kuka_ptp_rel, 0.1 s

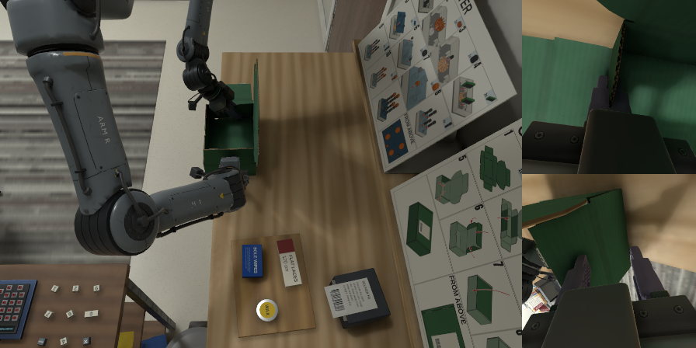R joints 16 53 -72 94 -31 1 101, 253 -161 882, -2 64 -77, 1 -77 -64, 54. L joints 32 23 -126 83 30 -62 98, 258 112 802, 54 1 -84, 2 -100 0, 7. Torso joints 666. Base. Camera 316 -733 1831, 2 51 -86, 100 -1 1

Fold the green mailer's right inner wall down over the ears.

R: PTP_REL {A1 0.59, A2 -0.98, A3 -0.11, A4 -0.64, A5 -0.69, A6 -0.19, A7 -0.18}
L: PTP_REL {A1 -0.02, A2 -0.05, A3 0.04, A4 -0.04, A5 -0.03, A6 0.00, A7 0.01}
L: GRIP(0.2)
